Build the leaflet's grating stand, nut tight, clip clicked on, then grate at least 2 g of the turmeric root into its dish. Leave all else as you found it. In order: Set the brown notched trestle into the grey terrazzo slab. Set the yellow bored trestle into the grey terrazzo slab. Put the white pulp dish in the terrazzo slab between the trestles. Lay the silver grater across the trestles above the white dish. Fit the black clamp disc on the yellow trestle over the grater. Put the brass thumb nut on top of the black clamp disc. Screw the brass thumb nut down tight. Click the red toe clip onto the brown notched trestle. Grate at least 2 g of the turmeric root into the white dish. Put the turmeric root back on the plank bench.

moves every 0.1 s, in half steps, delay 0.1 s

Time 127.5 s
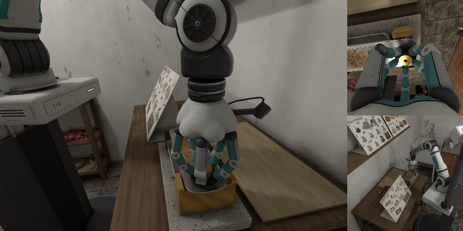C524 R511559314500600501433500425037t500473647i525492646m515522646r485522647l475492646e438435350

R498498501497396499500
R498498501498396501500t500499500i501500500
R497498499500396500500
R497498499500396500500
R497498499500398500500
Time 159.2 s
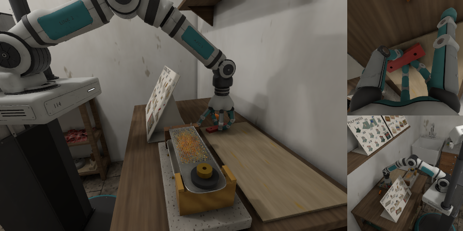C524 R546586408499600500542500409027t500479646i599468641m512518646r488518646l401468640e463465392

R497450495l507502504
R498434492i502499498m493486492r507485491l507502503
R497418483500504500500
R495410471500506500500
R487410457500508500500
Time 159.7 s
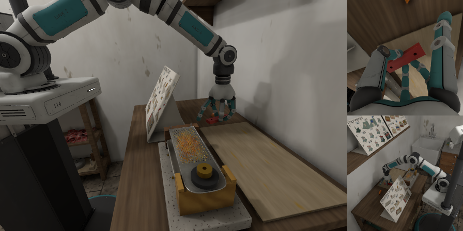C524 R546570406500600500540500408027t500479646i595469643m512518646r488518646l411471644e458454390

R476420445500510500500
R460434437501512502500
R443450435499512503500
R430466436498512501500
R421476441498512501500
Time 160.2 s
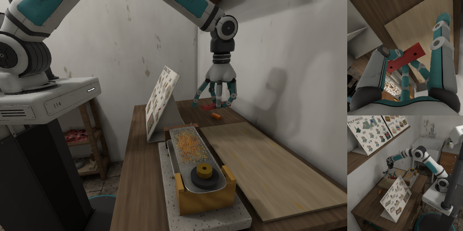C524 R536552390499600500531500405027t500479646i595469643m512518646r488518646l411471645e446437382

R416486444501510502500
R413494448501510502500
R412502453499512503500
R414508456498512501500m494485492r506485492l500500501
R429518464498508501500
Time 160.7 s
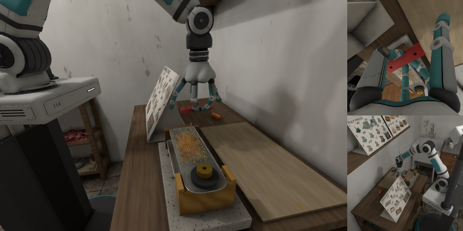C524 R513551377499600500520500402027t500479646i595469643m512518646r488518646l411471645e431425376

R446526473501506502500
R471528484501504502500
R489522492
R496512497498500501500
R497504499
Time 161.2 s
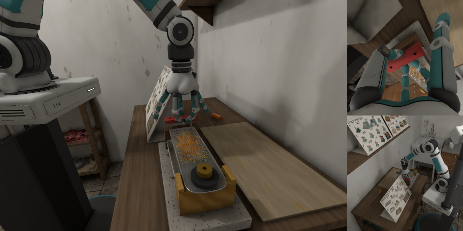C524 R503557372498600500516500401027t500479646i595469643m512518646r488518646l411471645e430425375

hold
hold
hold
R499500498502500499500
R501502497504498500500
R501508497
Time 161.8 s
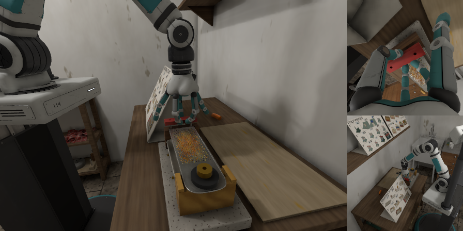C524 R504558372498600500517501401027t500479646i595469643m512518646r488518646l411471645e431425375

R499514498
R497514499r505484492
R497512499
R497508499
R499504498
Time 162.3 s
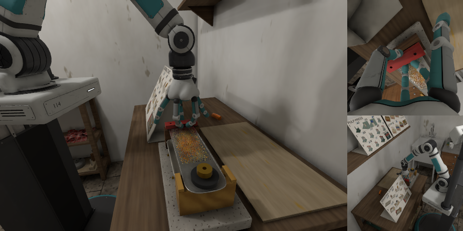C524 R504562372498600501517502402027t500478646i595469643m512518646r488517646l411471645e433427374

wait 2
R497500499m495485493
hold
Rt500522487m493482491r507482490
R499504498t500527483m490479487r510478487
R499506498501498497500t500528482m490478486r510478486
